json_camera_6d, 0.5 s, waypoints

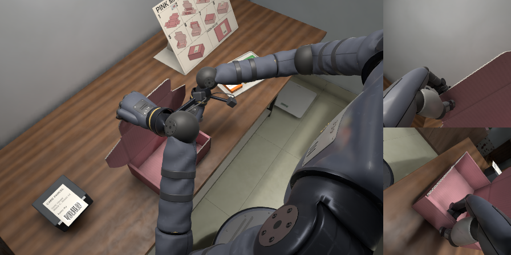R 2 18 989, -3 44 90, -53 76 -38, 4, tips 16 38 124, 23 58 124, 6 57 122, -10 44 55, -22 42 51. L -157 -37 744, -38 23 89, 69 71 11, 0, tips 16 -37 124, 23 -52 125, 7 -51 125, -10 -40 65, -21 -39 58. Base. Camera 1648, -2 -56 -83
{"right": {"position": [0.002, 0.018, 0.989], "rotation": [0.848, 0.487, -0.211, -0.529, 0.756, -0.385], "gripper": 0.004, "thumb": [0.016, 0.038, 0.124], "index": [0.023, 0.058, 0.124], "middle": [0.006, 0.057, 0.122], "ring": [-0.010, 0.044, 0.055], "little": [-0.022, 0.042, 0.051]}, "left": {"position": [-0.157, -0.037, 0.744], "rotation": [0.612, -0.661, 0.434, 0.693, 0.713, 0.108], "gripper": 0.000, "thumb": [0.016, -0.037, 0.124], "index": [0.023, -0.052, 0.125], "middle": [0.007, -0.051, 0.125], "ring": [-0.010, -0.040, 0.065], "little": [-0.021, -0.039, 0.058]}, "base": [0.000, 0.000, 0.000]}

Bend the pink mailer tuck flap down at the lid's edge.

{"right": {"position": [0.003, 0.022, 0.997], "rotation": [0.849, 0.481, -0.217, -0.527, 0.760, -0.381], "gripper": 0.000, "thumb": [0.018, 0.061, 0.114], "index": [0.022, 0.047, 0.120], "middle": [0.005, 0.052, 0.121], "ring": [-0.010, 0.043, 0.056], "little": [-0.022, 0.042, 0.051]}, "left": {"position": [-0.149, -0.025, 0.749], "rotation": [0.612, -0.660, 0.435, 0.507, 0.750, 0.425], "gripper": 0.000, "thumb": [0.018, -0.061, 0.114], "index": [0.020, -0.039, 0.120], "middle": [0.005, -0.039, 0.118], "ring": [-0.010, -0.040, 0.059], "little": [-0.020, -0.039, 0.055]}, "base": [0.000, 0.000, 0.000]}
